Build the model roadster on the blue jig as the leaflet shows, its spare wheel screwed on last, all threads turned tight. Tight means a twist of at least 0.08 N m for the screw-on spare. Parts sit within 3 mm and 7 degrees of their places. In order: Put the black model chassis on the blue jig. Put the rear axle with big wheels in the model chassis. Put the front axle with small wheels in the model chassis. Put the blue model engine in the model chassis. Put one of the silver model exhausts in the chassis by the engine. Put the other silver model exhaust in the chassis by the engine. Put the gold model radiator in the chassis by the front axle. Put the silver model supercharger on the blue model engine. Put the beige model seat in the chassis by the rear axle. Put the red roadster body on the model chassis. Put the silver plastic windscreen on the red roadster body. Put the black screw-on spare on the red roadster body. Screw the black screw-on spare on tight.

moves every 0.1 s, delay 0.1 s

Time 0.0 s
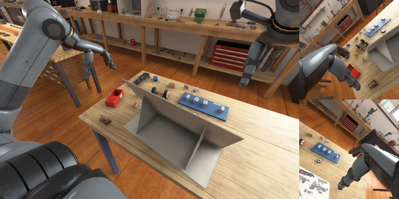C541 R570547334500600499562501578096t517487622i529606624m506607625r482607621e605529247 L451563367500600499439499421096t517513622i529394623m506393625r482393621e395574297 E538541

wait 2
Lr501511501
Lr504542495
Lr505563468
Lr504553450
Lr501527455
hold
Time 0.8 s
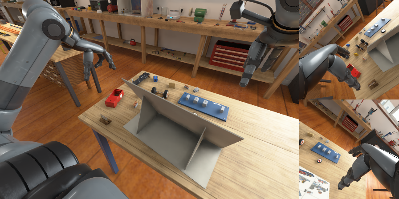C541 R570547334500600499562501579096t517487622i529606624m506607625r482607621e605529247 L451563367500600499439499421096t517513622i529394623m506393625r487455594e395574297 E538541

hold
L502499499r500499495
L513496495500503500500
L527492491500505500500
L538488487500507500500
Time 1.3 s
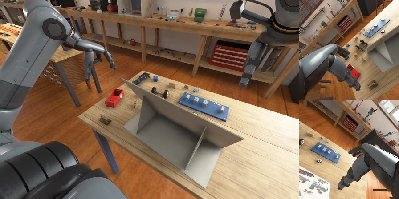C541 R570547334500600499562501579096t517487622i529606624m506607625r482607621e605529247 L453562366500600499437499422096t517513622i529394623m506393625r487460568e395574297 E538541

L543486485500508499500
L545486484500508499500
L545487484500509499500
L545487485500509499500e507469516
L545486485500509499500
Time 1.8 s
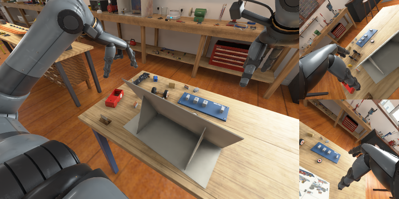C541 R570547334500600499562501579096t517487622i529606624m506607625r482607621e605529247 L476555359500600499426500432096t517513622i529394623m506393625r487460567e398563307 E538541

L545486484500508499500
L543486485500508499500
L537488488500507499500
L529491491500505499500
L516495495500503499500
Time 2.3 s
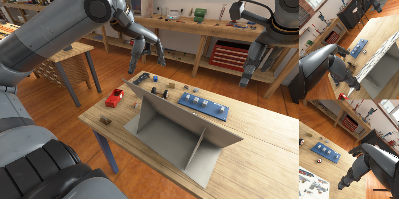C541 R570547334500600499562501578096t517487622i529606624m506607625r482607621e605529247 L498549351500600499417500444096t517513622i529394623m506393625r487460567e404543314 E538541

L504498498
hold
hold
hold
R501497499 L501497500
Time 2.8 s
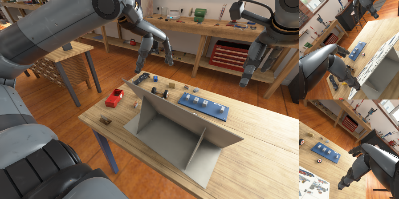C541 R570547334500600499562501579096t517487622i529606624m506607625r482607621e606529247 L504547349501600499416500447096t517513622i529394623m506393625r487460567e405540315 E538541

R500493499e500493500 L500493500e499493499
R500487500e500487500 L500488500e499488499
R499483500e500483500 L500484500e499484499
R500480500e500481500 L500479500e500481500
R500476500e499478501 L500475499e500478500
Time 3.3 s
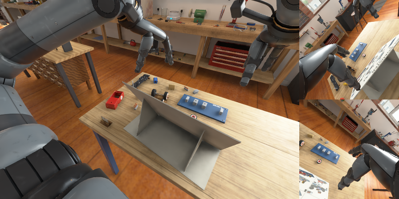C541 R570546334500600499562501579096t517487622i529606624m506607625r482607621e605528247 L504546350501600499416500446096t517513622i529394623m506393625r487460567e405539315 E538541

R500476499e499478500 L500477499e500478500
R500479499e500480500 L500480500e500480500
R500481500e500481500 L500480500e500481500
R500483500e500482500 L500481500e499482500
R500481500e500481500 L500481500e499482500
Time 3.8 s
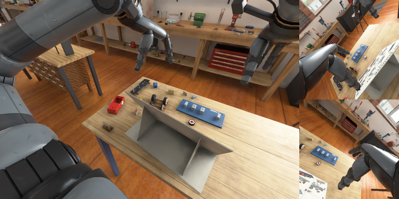C541 R570545334500600499562501579096t517487622i529606624m506607625r482607621e605528247 L504545350501600499416500447096t517513622i529394623m506393625r487460567e406538315 E538541

R500479500e500480500 L500480500e499480500
R500478500e500479500 L500479500e499479499
R500480499e500480500 L500480500e499480499
R500482499e501481500 L500481500e499482500
R500481500e501480500 L500480500e499481500
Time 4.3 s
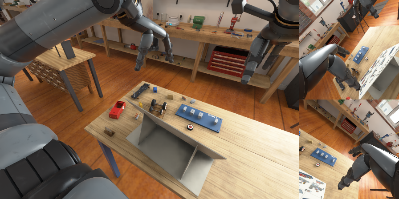C541 R570545334500600499562501579096t517487622i529606624m506607625r482607621e605528247 L504545350501600499416500446096t517513622i529394623m506393625r487460567e406538315 E538541

R501477500e500478500 L500477500e500478500
R500479500e500479500 L500479499e500479499
R500480500e500480500 L500480499e500481499
R500482500e500481500 L500482500e500482500
R500482500e500481500 L500482500e499482500
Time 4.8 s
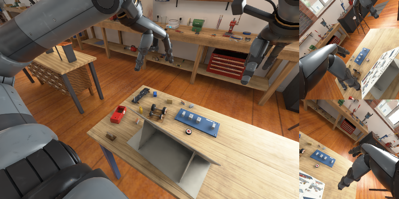C541 R570545334500600499562501579096t517487622i529606624m506607625r482607621e605527247 L504545349501600499416500447096t517513622i529394623m506393625r487460567e405537315 E538541

R500481500e500481500 L500481500e499481500
R500480500e500480500 L500480500e500480500
R500480499e500480500 L500480499e500480500
R500480499e500481500 L500480499e500481500
R500481500e500482500 L500482500e500482500
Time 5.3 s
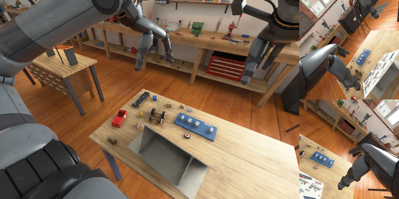C541 R570545334500600499562501579096t517487622i529606624m506607625r482607621e605528247 L504545349501600499416500447096t517513622i529394623m506393625r487460567e405538315 E538541

R500485500e501483500 L500485500e499484500
R500490500e502486499 L500489500e498486499
R500495500 L500494500
hold
hold
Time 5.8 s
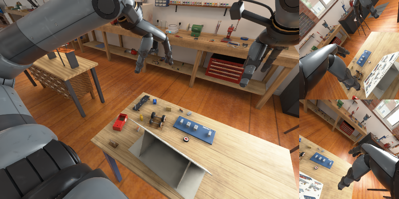C541 R570547334500600499562501578096t517487622i529606623m506607625r482607621e605529247 L504547349501600499416500446096t517513622i529394623m506393625r487460567e405539315 E538541

R500498500
hold
hold
B499500498
B498500494
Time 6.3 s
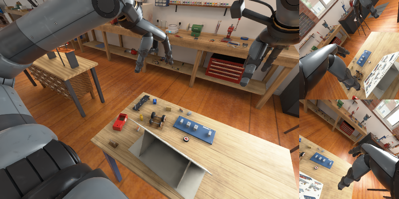C541 R570546334500600499562501579096t517487622i529606623m506607625r482607621e605528247 L504547350501600499416500446096t517513622i529394623m506393625r487460567e405539315 E538541

B496500487
B494500479
L501499498 B491500472
R501499498 L502499498 B489500465
B487501460
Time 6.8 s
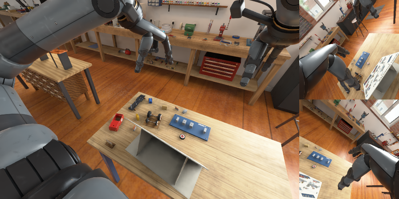C541 R570547334500600499562501578096t517487622i529606623m506607625r482607621e605528247 L504547349501600499416500446096t517513622i529394623m506393625r487460567e405539314 E538541

B485501454
B483501449
R500500499 B481501444
B480501440
R500499498 B478501435
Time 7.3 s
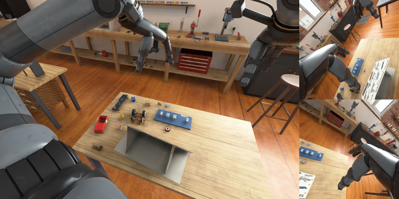C541 R571547334500600499562501579096t517487622i529606624m506607625r482607621e605528247 L504547349501600499416500446096t517513622i529394623m506393625r487460567e405539314 E538541

L501499499501501500500 B477502430
B476502426
L500500499500500500500 B475502424
B474502423
B473502420
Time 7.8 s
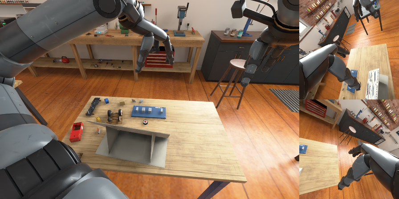C541 R571546334500600499562501579096t517487622i529606623m506607625r482607621e605528247 L504547350501600499415500447096t517513622i529394623m506393625r487460567e405538315 E538541

R499499499 B473502419
L499499499 B473502418
B473502417
R500500500 B472502417
B473502418
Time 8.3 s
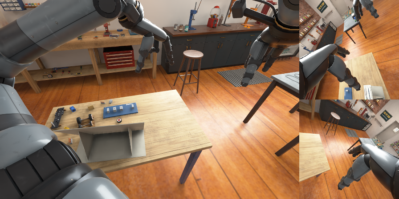C541 R571546334500600499562501579096t517487622i529606623m506607625r482607621e605528247 L504547350501600499415500447096t517513622i529394623m506393625r487460567e405538315 E538541

B474502420
B474502422
B475502425
B476502428
B477502432
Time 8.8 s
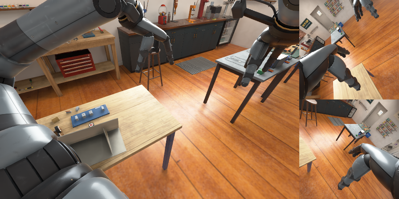C541 R571546334500600499562501579096t517487622i529606623m506607625r482607621e605528242 L504547350501600499415500447096t517513622i529394623m506393625r487460567e407538316 E538541

B478502436
B480502440
R499500501 B482502445
B484502451
L499500501 B485501457
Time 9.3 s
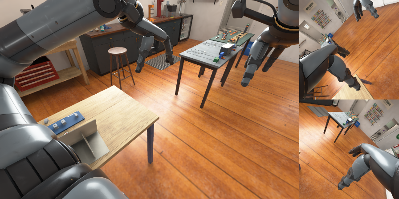C541 R571546334500600499562501579096t517487622i529606624m506607625r482607621e605529247 L504546350501600499415500447096t517513622i529394623m506393625r487460567e405538315 E538541

R499500501 B487501462
B489501468
L499500500 B492501473
B494501480
B496501486
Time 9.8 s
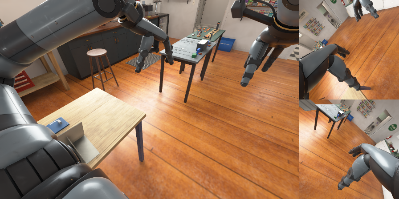C541 R571546334500600499562501579096t517487622i529606624m506607625r482607621e606528247 L504546350501600499415500447096t517513622i529394623m506393625r487460567e405539315 E538541

R499501502 L499501502
L499500501 B498501497
B495501496
B490501494
B486501492
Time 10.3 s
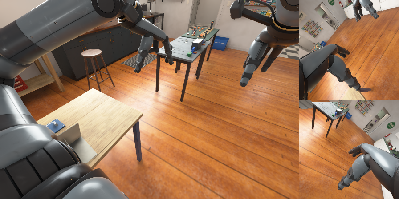C541 R570547334500600499562501579096t517487622i529606624m506607625r482607621e605528246 L504547349501600499415500447096t517513622i529394623m506393625r487460567e405539314 E538541

B481501491
L499499497 B477501490
B473501490
B468501488
B464501486
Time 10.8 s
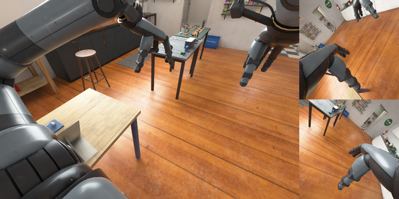C541 R570547334500600499562501579096t517487622i529606623m506607625r482607621e605528247 L504547349501600499415500447096t517513622i529394623m506393625r487460567e405539315 E538541

B460501483
B457501481
B453501478
R500499498 B450501476
B447501474
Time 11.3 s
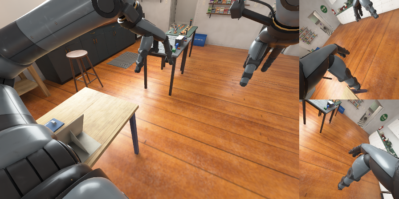C541 R570547334500600499562501579096t517487622i529606623m506607625r482607621e605528247 L504547349501600499415500447096t517513622i529394623m506393625r487460567e405539315 E538541

B443501471
B440501469
L499499498 B438501467
B436501465
L500500500 B433502463
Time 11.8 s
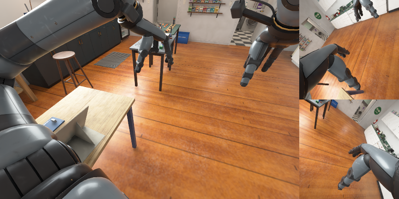C541 R571547334500600499562501579096t517487622i529606623m506607625r482607621e605528247 L504547349501600499415500447096t517513622i529394623m506393625r487460567e405539315 E538541

B432502460
B430502460
B429502460
B428502458
B427503457
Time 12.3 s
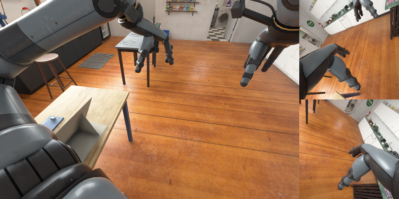C541 R571547334500600499562501579096t517487622i529606623m506607625r482607621e605528247 L504547350501600499415500447096t517513622i529394623m506393625r487460567e405539315 E538541

B426503457
R500500500 B426503458
B427503458
B427503458
B428503459
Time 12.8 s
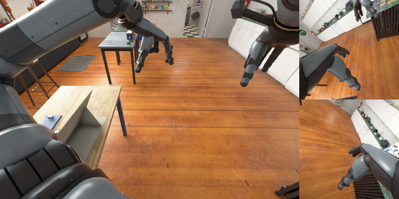C541 R571546334500600499562501579096t517487622i529606623m506607625r482607621e605528247 L504547350501600499415500447096t517513622i529394623m506393625r487460567e405539315 E538541

B428503460
B429503460
B431503461
B433503462
L500500501 B435503463
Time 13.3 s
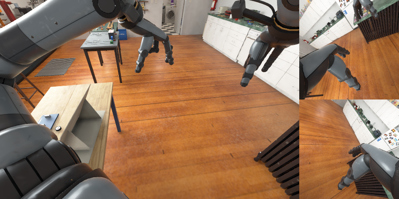C541 R571546334500600499562501579096t517487622i529606624m506607625r482607621e605528247 L504547350501600499415500447096t517513622i529394623m506393625r487460567e405539315 E538541

B437502465
B440502468
B442502469
B445502469
R500500501 B449502472
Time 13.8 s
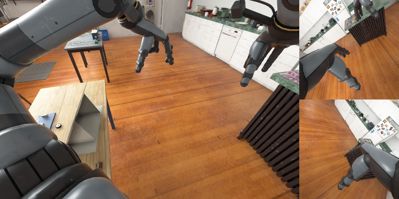C541 R571546334500600499562501579096t517487622i529606624m506607625r482607621e606528247 L504546350501600499415500447096t517513622i529394623m506393625r487460567e405539315 E538541

B452502474
B455501477
B459501480
R499500501 L499500501 B463501482
R499500502 B467501483
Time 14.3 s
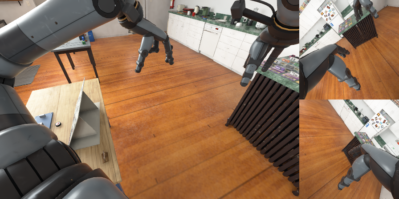C541 R571546334500600499562501579096t517487622i529606624m506607625r482607621e605528247 L504546350501600499415501447096t517513622i529394623m506393625r487460567e405539315 E538541

B471501486
B476500489
B480500492
L500501502 B485500493
B489500493
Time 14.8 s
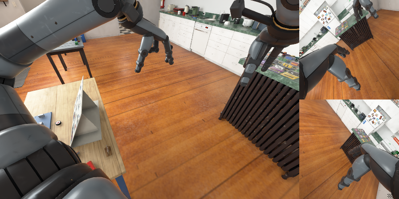C541 R570546334500600499562501579096t517487622i529606624m506607625r482607621e605528248 L504546350501600500415501447096t517513622i529394623m506393625r487460567e405539315 E538541

B493500496
B497500497
B498500496
B495500492
B490500487
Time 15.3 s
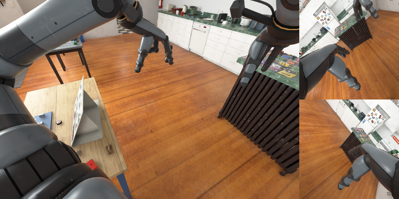C541 R570546334500600499562501579096t517487622i529606623m506607625r482607621e605528247 L504547350501600499415501447096t517513622i529394623m506393625r487460567e405539315 E538541

R499499497 B486500484
B482500482
B478500480
B475501477
R500500500 L500500500 B471501473
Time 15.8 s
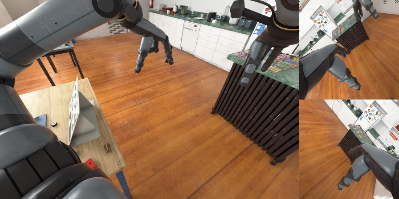C541 R570546334500600499562501579096t517487622i529606623m506607625r482607621e605528247 L504547350501600499415500447096t517513622i529394623m506393625r487460567e405539315 E538541

B468501469
R500499498 B464501466
B461501461
B457502457
L499499498 B454502453
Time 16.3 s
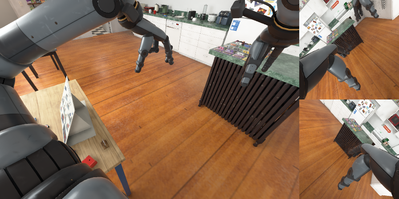C541 R571547334500600499562501579096t517487622i529606623m506607625r482607621e605528246 L504547350501600499415500447096t517513622i529394623m506393625r487460567e405539314 E538541

B451502451
B448502449
B446503445
B443503441
B441504440
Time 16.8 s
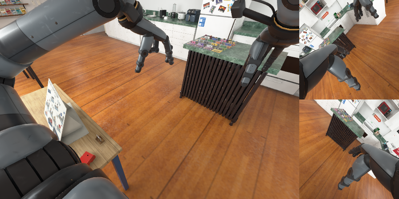C541 R571546334500600499562501579096t517487622i529606623m506607625r482607621e605528247 L504547349501600499415500447096t517513622i529394623m506393625r487460567e405539315 E538541

B438504438
R499499499 L499500499 B436504436
B434504435
B433505433
B431505431
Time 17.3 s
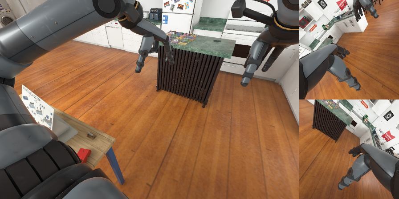C541 R571546334500600499562501579096t517487622i529606623m506607625r482607621e605528247 L504547349501600499415500447096t517513622i529394623m506393625r487460567e405539315 E538541

B430505430
R499500500 B429505430
B428506428
B427506427
B426506427
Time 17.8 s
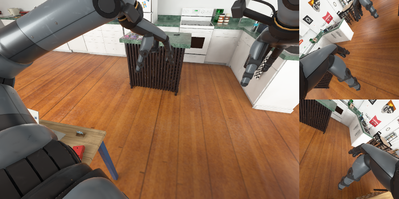C541 R571546334500600499562501579096t517487622i529606623m506607625r482607621e603528240 L504547349501600499415500447096t517513622i529394623m506393625r487460567e405539314 E538541

L499499500 B426506428
B426506428
B426505429
B426505430
B427505429
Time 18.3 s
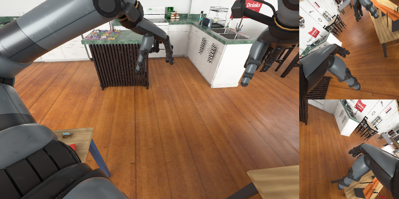C541 R571546334500600499562501579096t517487622i529606624m506607625r482607621e603528241 L504546349501600499415500447096t517513622i529394623m506393625r487460567e405538314 E538541

B428505429
B429505431
B430505432
B431505433
B433504436
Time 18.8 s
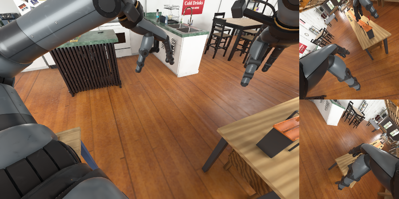C541 R571546334500600499562501579096t517487622i529606623m506607625r482607621e605528247 L504546349501600499415500447096t517513622i529394623m506393625r487460567e405538315 E538541

B434504438
B436504439
B438504440
B440503443
L499501501 B443503446
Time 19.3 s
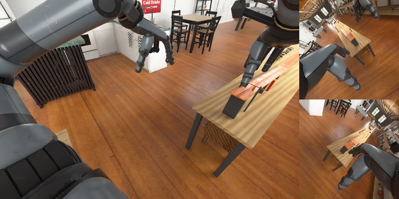C541 R571546334500600499562501579096t517487622i529606623m506607625r482607621e605528247 L504546349501600499415500447096t517513622i529394623m506393625r487460567e405538315 E538541

B445503447
B448503450
B451502454
B454502457
B456502459
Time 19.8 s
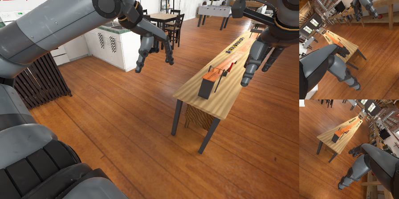C541 R571546334500600499562501579096t517487622i529606623m506607625r482607621e605528247 L504546349501600499415500447096t517513622i529394623m506393625r487460567e405539315 E538541

B460501462
B463501467
B467501469
R499501502 B470501472
B474501477
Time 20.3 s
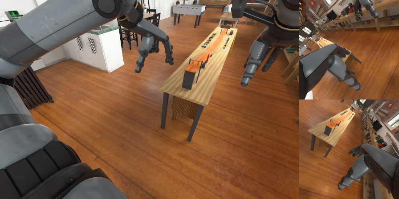C541 R571546334500600499562501579096t517487622i529606623m506607625r482607621e606528247 L504546349501600499415501447096t517513622i529394623m506393625r487460567e405539315 E538541

L500500502 B478500481
B482500484
R499500502 B485500486
L500501501 B488500488
B493500492
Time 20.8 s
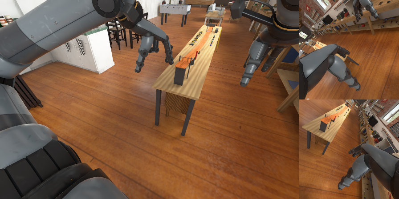C541 R571546334500600499562501579096t517487622i529606623m506607625r482607621e605528246 L504546350501600499415501447096t517513622i529394623m506393625r487460567e405539315 E538541

B497500495
B499500499
B500500506
B500500515
B500500524
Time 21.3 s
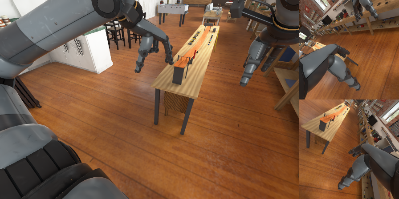C541 R570546334500600499562501579096t517487622i529606623m506607625r482607621e605528248 L504547350501600499415500447096t517513622i529394623m506393625r487460567e405539314 E538541

L497499499 B500500532
B500500539
B500500545
R499500501 B500500551
L500500500 B500500557
